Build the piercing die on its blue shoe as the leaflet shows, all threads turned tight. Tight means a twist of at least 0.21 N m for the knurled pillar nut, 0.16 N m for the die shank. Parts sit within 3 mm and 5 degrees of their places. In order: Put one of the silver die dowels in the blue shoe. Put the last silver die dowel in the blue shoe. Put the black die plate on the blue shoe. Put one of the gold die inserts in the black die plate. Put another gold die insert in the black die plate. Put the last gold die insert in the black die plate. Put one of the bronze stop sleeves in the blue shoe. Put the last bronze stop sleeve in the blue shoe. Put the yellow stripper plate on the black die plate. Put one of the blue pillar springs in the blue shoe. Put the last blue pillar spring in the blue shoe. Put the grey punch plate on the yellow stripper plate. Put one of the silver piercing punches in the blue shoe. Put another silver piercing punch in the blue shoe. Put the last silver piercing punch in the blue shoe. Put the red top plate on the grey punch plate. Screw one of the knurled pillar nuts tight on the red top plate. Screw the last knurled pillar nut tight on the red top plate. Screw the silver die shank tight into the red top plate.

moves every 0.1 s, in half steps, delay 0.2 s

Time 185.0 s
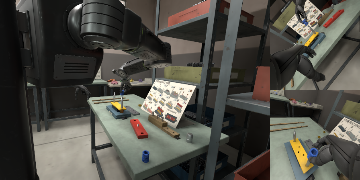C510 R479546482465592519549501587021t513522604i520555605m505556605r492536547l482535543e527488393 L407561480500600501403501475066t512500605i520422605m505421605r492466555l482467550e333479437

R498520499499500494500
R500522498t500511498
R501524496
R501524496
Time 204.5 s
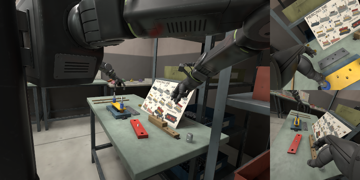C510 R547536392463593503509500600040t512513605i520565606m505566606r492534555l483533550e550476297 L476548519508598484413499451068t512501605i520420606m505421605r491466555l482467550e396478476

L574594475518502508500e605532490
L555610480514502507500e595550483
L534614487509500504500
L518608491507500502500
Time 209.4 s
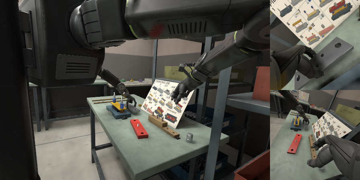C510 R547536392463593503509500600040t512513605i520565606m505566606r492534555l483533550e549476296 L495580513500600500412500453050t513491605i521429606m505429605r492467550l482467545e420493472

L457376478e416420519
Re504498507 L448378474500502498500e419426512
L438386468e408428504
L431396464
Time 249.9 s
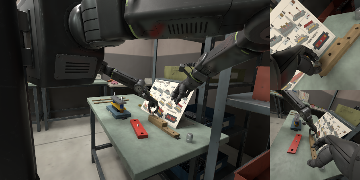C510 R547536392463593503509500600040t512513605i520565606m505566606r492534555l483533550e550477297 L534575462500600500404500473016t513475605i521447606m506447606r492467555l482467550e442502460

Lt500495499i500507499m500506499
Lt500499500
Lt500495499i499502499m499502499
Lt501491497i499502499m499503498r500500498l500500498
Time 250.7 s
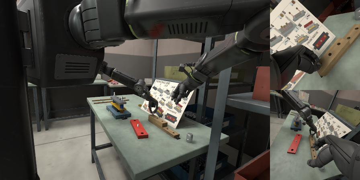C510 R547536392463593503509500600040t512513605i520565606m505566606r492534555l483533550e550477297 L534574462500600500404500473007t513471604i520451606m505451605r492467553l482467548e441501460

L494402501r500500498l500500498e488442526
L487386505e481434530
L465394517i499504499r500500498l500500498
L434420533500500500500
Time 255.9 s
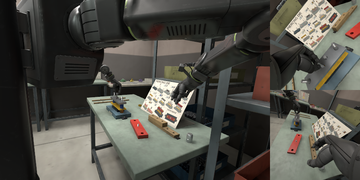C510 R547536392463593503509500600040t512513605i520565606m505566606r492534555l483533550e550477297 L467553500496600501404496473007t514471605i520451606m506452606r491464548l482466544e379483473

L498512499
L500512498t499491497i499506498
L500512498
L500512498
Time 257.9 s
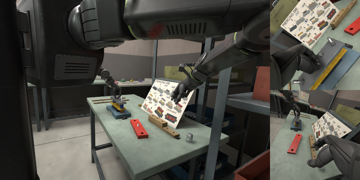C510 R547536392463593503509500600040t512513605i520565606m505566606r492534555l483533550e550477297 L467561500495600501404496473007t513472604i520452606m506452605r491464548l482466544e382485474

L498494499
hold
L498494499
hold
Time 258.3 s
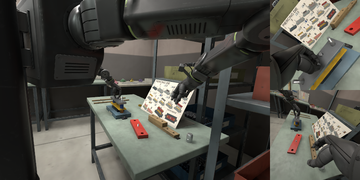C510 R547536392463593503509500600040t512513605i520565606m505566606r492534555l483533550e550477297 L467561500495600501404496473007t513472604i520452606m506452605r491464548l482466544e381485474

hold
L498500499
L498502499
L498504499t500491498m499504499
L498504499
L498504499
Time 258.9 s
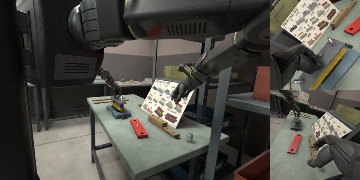C510 R547536392463593503509500600040t512513605i520565606m505566606r492534555l483533550e550477297 L467561500495600501404496473007t513472604i520452606m506452605r491464548l482466544e381485474

L498504499
L498504499
hold
hold
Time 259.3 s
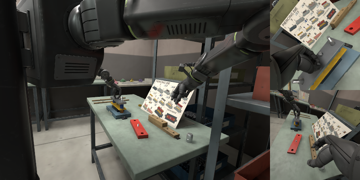C510 R547536392463593503509500600040t512513605i520565606m505566606r492534555l483533550e550477297 L467562500495600501404496473007t513471605i520452606m505452606r491464548l482466544e382485474

hold
Lt500494498i499504498m500503498
Lt500498500i500501500m500501500
Lt500501500i500499500m500499500
Lt500501500i500499500m500499500
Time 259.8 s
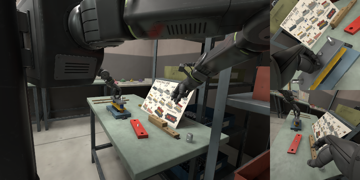C510 R547536392463593503509500600040t512513605i520565606m505566606r492534555l483533550e550477297 L467562500495600501404496473008t513472605i520452606m505452606r491464548l482466544e382485474

Lt500502500i500498500m500498500
Lt500502500i500497500m500497500
Lt500505500i500492500m500493500r500500501l500500501
Lt500510499i500486499m500489499r500501504l500500502
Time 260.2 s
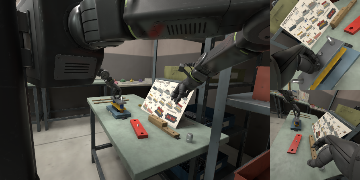C510 R547536392463593503509500600040t512513605i520565606m505566606r492534555l483533550e550477297 L467562500495600501404496473012t513474605i520450606m505449606r491464548l482466544e382485474

Lt500514499i500484499m500485499l500500503
Lt500517499i499479498m500483499r500500503
Lt500519500i500482500m500483500r500500503l501502503
Lt500516500i500486500m500485500r500500502l501502503
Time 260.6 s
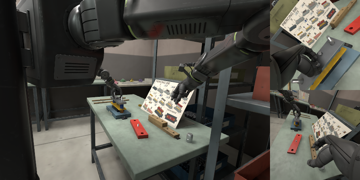C510 R547536392463593503509500600040t512513605i520565606m505566606r492534555l483533550e550477297 L467562500495600501404496473041t513487604i520433605m505434605r491465552l482466547e382485474

Lt500510500m500490500
Lt500504500i500498500m500492500r500500501
Lm500497500
Lm500499500
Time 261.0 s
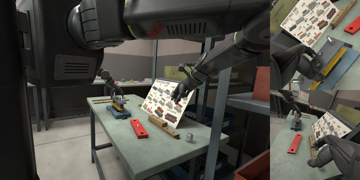C510 R547536392463593503509500600040t512513605i520565606m505566606r492534555l483533550e550477297 L467562500495600501404496473070t512502604i520419605m505419605r491465554l482468549e382485474

Lm500501500r500501501
hold
Lm500501500
hold
L500496498
L501478496
L505458488
L523454459
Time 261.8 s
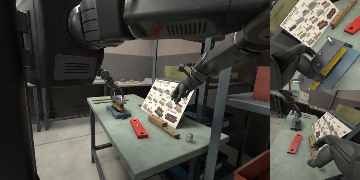C510 R547536392463593503509500600040t512513605i520565606m505566606r492534555l483533550e550477297 L467561500495600501404496473071t512502604i520419605m505419605r492466555l482468550e382485474

L542462428500500498500
L558474403
L566480393498502499500e544502510
L569488388498502499500e556506511
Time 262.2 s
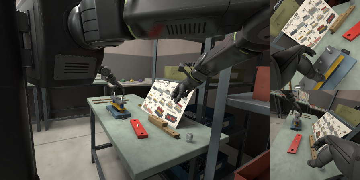C510 R547536392463593503509500600040t512513605i520565606m505566606r492534555l483533550e550477297 L473554490496600501404496473071t512502604i520419605m505419605r492466555l482468550e382483474

L568496386499502496500e562512509
L568506386499502496500
L566516387499502496500
L567526388
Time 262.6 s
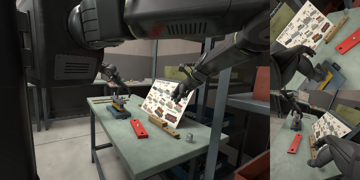C510 R547536392463593503509500600040t512513605i520565606m505566606r492534555l483533550e550477297 L485554471497600501403497474071t512502604i520419605m505419605r492466555l482468550e392485476

L566536391499502496500
L564542393e589550486
L561550396499502496500
L558560401
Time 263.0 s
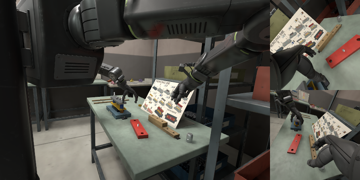C510 R547536392463593503509500600040t512513605i520565606m505566606r492534555l483533550e550477297 L496559453498600501403498475071t512502604i520419605m505419605r492466555l482468550e407493474

L553568408
L542576428500502498500
L527578450
L512570474e522544474
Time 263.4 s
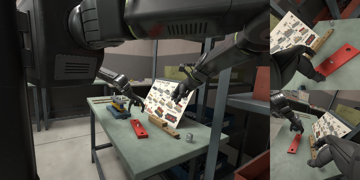C510 R547536392463593503509500600040t512513605i520565606m505566606r492534555l483533550e550477297 L506570437499600500403499476070t512502604i520419605m505419605r492466555l482468550e421504468

L503556489500500498500e512530481
L497534497
hold
hold
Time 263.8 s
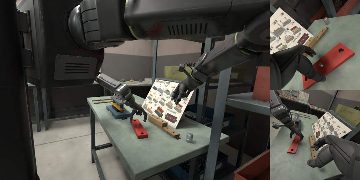C510 R547536392463593503509500600040t512513605i520565606m505566606r492534555l483533550e550477297 L508581433499600500403499477070t512502604i520419605m505419605r492466555l482468550e424511465

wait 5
L496500501
hold
hold
L498498500
hold
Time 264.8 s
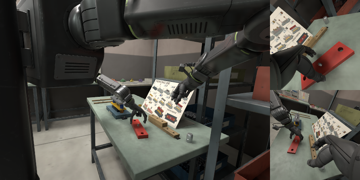C510 R547536392463593503509500600040t512513605i520565606m505566606r492534555l483533550e550477297 L508582434500600500403500476070t512502604i520419605m505419605r492466555l482468550e423511464

hold
L500510498
L500522498
L500534498
L498536499
L498534499
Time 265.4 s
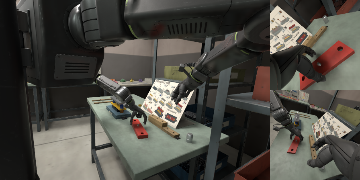C510 R547536392463593503509500600040t512513605i520565606m505566606r492534555l483533550e550477297 L508585433500600500403500476070t512502604i520419605m505419605r492466555l482468550e424513463

L498526500
L498516499
hold
hold
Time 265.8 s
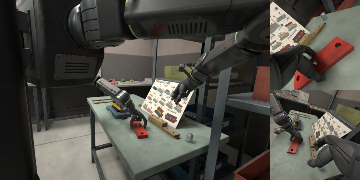C510 R547536392463593503509500600040t512513605i520565606m505566606r492534555l483533550e550477297 L508590433500600500403500476070t512502604i520419605m505419605r492466555l482468550e424516461

hold
Lt500497500i500504500m500503500
Lt500495500i500506500m500505500
Lt500495500i500506500m500505500
Lt500495500i500507500m500505500
Lt500495500i500506500m500505500
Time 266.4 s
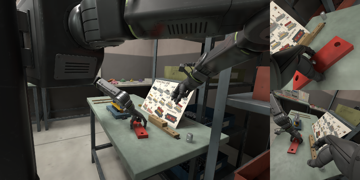C510 R547536392463593503509500600040t512513605i520565606m505566606r492534555l483533550e550477297 L508590433500600500403500476063t513499604i520424605m505422605r492466555l482468550e424516461

Lt500495500i500506500m500505500
Lt500495500i500501500m500505500
Lt500499500m500501500
Lt501487499i499507500m500506499r500500499
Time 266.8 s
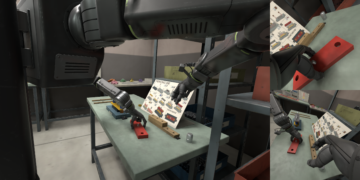C510 R547536392463593503509500600040t512513605i520565606m505566606r492534555l483533550e550477297 L508590433500600500403500476053t513493604i520428605m505428605r492466555l482468550e424516461

Lt502473496i499515499m500512498r500500497l500499498
Lt503463491i499520498m500518496l501500498
L498490500
L498480500t503463490i498522497m499519495r500500498l501500498
L498466500r500500498
L498448500r500500498l500500498e500470518
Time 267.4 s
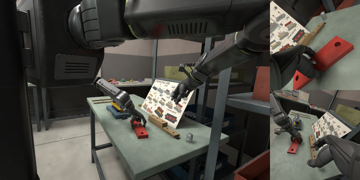C510 R547536392463593503509500600040t512513605i520565606m505566606r492534555l483533550e550477297 L508590433499600500403499476050t513491605i520429605m505429605r492466552l483467547e424516462

L496428501500500498500r500500498l500500498e498458525
L493404504e495450528
L489392513i499520496r500500498l500499498e487442532
L483384523500498500500e480438534
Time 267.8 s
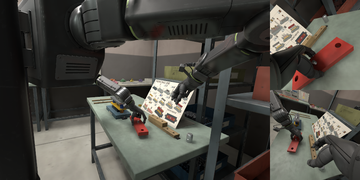C510 R547536392463593503509500600040t512513605i520565606m505566606r492534555l483533550e549477296 L508581434500600500403500476050t513492605i519430606m504430605r492466550l482467545e423511465

L475386539500496500500e469434534
L466386552500494500500t502462489r500499499l500499499e455428536
L457394566500492498500e444428532
L449406577500492500500e431432530
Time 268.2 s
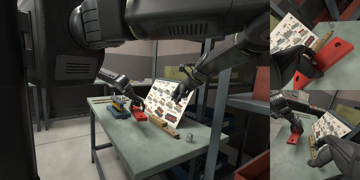C510 R547536392463593503509500600040t512513605i520565606m505566606r492534555l483533550e549477296 L505563440500600500403500474050t513492605i520430605m505430605r492466548l482466544e418500471

L446420588500490500500e425440523
L441430595500490500500r500499499l500499500e419446516
L438442598500490500500e420450510
L436450600502490500500e419458504
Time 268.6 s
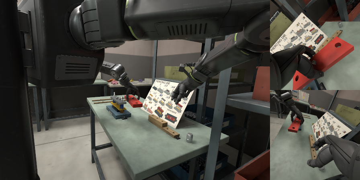C510 R547536392463593503509500600040t512513605i520565606m505566606r492534555l483533550e549477296 L497550454500600500405500469050t513492605i520430605m505430605r492465548l482465543e405490475

L435460603502488500500e421464499
L435466605502488500500e429470495
L435476603500488500500e434478492
L436484600500490500500e442486490
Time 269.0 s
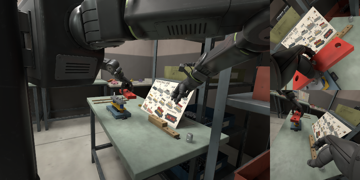C510 R547536392463593503509500600040t512513605i520565606m505566606r492534555l483533550e549477296 L486544472500600500407500463050t512492605i520430605m505430605r492465547l482465543e391484476

L439490594500490500500e450488490
L443494586502492500500e463494491
L451496576502492500500e471494493
L457496566502492500500e480494495
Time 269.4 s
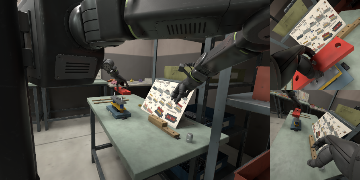C510 R547536392463593503509500600040t512513605i520565606m505566606r492534555l483533550e549477296 L476544489500600499409500458050t512492605i520430605m505430605r492465547l482465543e381482474

L464498554e489498497
L471502542502496500500e493502498
L480510526e500502500
L489514513
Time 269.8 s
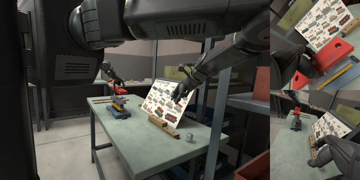C510 R547536392463593503509500600040t512513605i520565606m505566606r492534555l483533550e549477296 L470545500500600500411500455050t512492605i520430605m505430605r492465547l482465543e377482473

L495508503500498500500
hold
hold
hold
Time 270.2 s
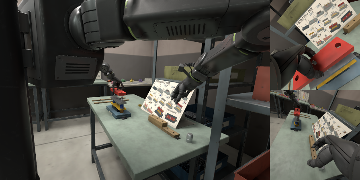C510 R547536393463593503509500600040t512513605i520565606m505566606r492534555l483533550e549477296 L468549502500600500411500454050t512492605i520430605m505430605r492465547l482465543e377483473

hold
hold
L500488494
L502488491
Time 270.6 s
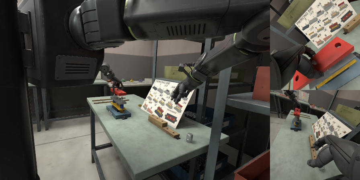C510 R547536392463593503509500600040t512513605i520565606m505566606r492534555l483533550e549477296 L468549502500600500411500454050t512492605i520430605m505430605r492465547l482465543e377483473

hold
hold
hold
hold
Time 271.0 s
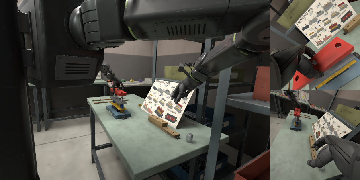C510 R547536392463593503509500600040t512513605i520565606m505566606r492534555l483533550e549477296 L469548501500600500411500454050t512492605i520430605m505430605r492465547l482465543e377483473

L499496496498500500500
L500504498496498501500
L500510498
L500514498
L499516496
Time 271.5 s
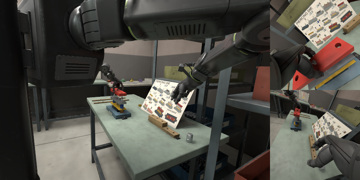C510 R547536392463593503509500600040t512513605i520565606m505566606r492534555l483533550e549477296 L469550501500600498411499453050t512492605i520430605m505430605r492465547l482465543e378483473

L499516494
L499516496500500500500
L499516496
L499516496
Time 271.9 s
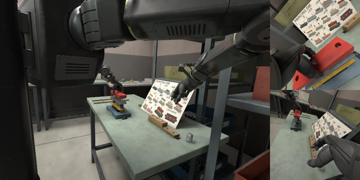C510 R547536392463593503509500600040t512513605i520565606m505566606r492534555l483533550e549477296 L469554502500600498412499453050t512492605i520430605m505430605r492465547l482465543e379485473

L499516496
L497514497
L498512499
L498504499
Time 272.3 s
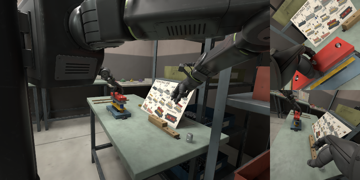C510 R547536392463593503509500600040t512513605i520565606m505566606r492534555l483533550e549477296 L469559501500600498412499453050t512492605i520430605m505430605r492465547l482465543e381487473

L497500497
hold
hold
hold
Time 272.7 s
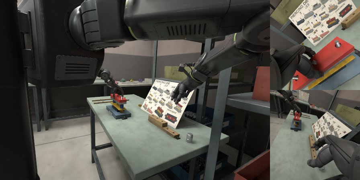C510 R547536392463593503509500600040t512513605i520565606m505566606r492534555l483533550e549477296 L469561501500600498412499453050t512492605i520430605m505429605r492465547l482465543e381488473

L500490498
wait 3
L497498497t501476496i499512499m500511498
Lt500496500i500502500m500502500
Lt500501500i500499500m500499500
Lt500501500i500499500m500499500
Lt500501500i500498500m500498500
Lt500502500i500498500m500498500
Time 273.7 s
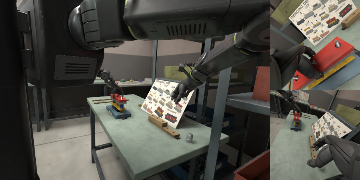C510 R547536392463593503509500600040t512513605i520565606m505566606r492534555l483533550e549477296 L469561501500600498412499453055t512495605i520428605m505427606r492465547l482465543e381488473

Lt500508499i500493500m500493500r500500501l500501502
Lt501510499i500490500m500489500r500501503
Lt501507500m500492500l501502505
Lt500502501i500497500m500497500r500501506l500500503
Li500502500m500502500l500500503
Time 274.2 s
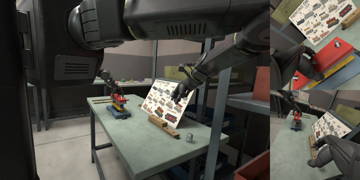C510 R547536392463593503509500600040t512513605i520565606m505566606r492534555l483533550e550477297 L469561501500600498412499453071t512502604i520419605m505419606r492465549l482466545e381488473

Lt500498500l500500501
Ll500500501
Lr500500502l500500501
L500492498l500500501
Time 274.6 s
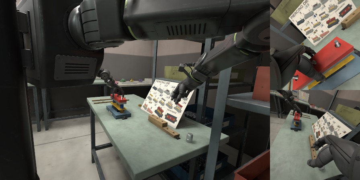C510 R547536392463593503509500600040t512513605i520565606m505566606r492534555l483533550e550477297 L469561501500600498412499453070t512502605i520420605m505419606r492466554l482466548e381488473

L498472499l501501502
L490448502500498500500
L469424508500492500500
L440424515500484500500
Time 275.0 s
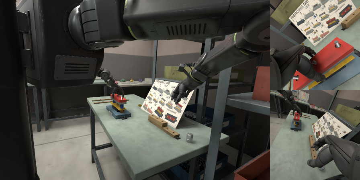C510 R547536392463593503509500600040t512513605i520565606m505566606r492534555l483533550e550477297 L469559501500600498412499453070t513502604i520420605m505419606r492466556l482467550e380487473

L406454521500474500500
L383488527500466500500
L373514530500464500500
L370526531500462500500
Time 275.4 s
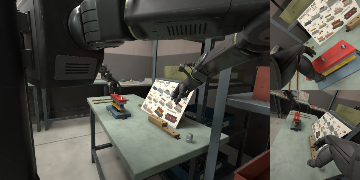C510 R547536392463593503509500600040t512513605i520565606m505566606r492534555l483533550e550477297 L458549504500600498417499444070t513502604i520420605m505419606r492466556l482467550e368483469

L370530531500462500500
L370530532500462502500
L370528532500462502500
L370528532500462502500
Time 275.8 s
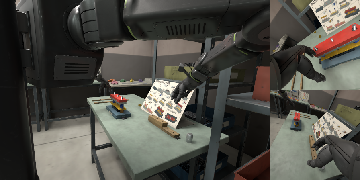C510 R547536392463593503509500600040t512513605i520565606m505566606r492534555l483533550e550477297 L436553510501600498432499427070t513502604i520420605m505419606r492466556l482467550e355482461

L370530531502462501500
L371530530502464501500
L371530530502464501500
L371530530500462500500
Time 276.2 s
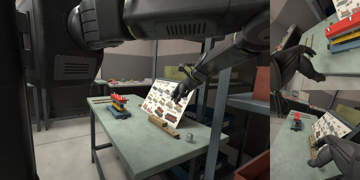C510 R547536392463593503509500600040t512513605i520565606m505566606r492534555l483533550e550477297 L414558516501600499450499413070t513502604i520420605m505419606r492466556l482467550e347481455

L370530531500462500500
L370528532500462502500
L370528531500462502500
L370528531500462502500
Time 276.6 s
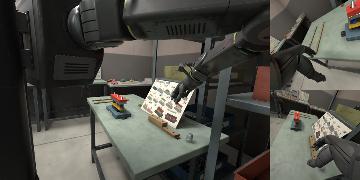C510 R547536392463593503509500600040t512513605i520565606m505566606r492534555l483533550e550477297 L392564522501600499470499405070t513502604i520420605m505419606r492466556l482467550e343479451

L370528532502462501500
L372530532502462501500
L372530532500462502500
L375528529500464502500
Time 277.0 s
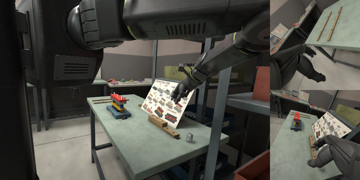C510 R547536392463593503509500600040t512513605i520565606m505566606r492534555l483533550e550477297 L370569528501600499492499400070t513502604i520420605m505419606r492466556l482467550e343480450

L387524528500468502500
L405520524502472501500
L426514518502478501500
L448510513500484502500
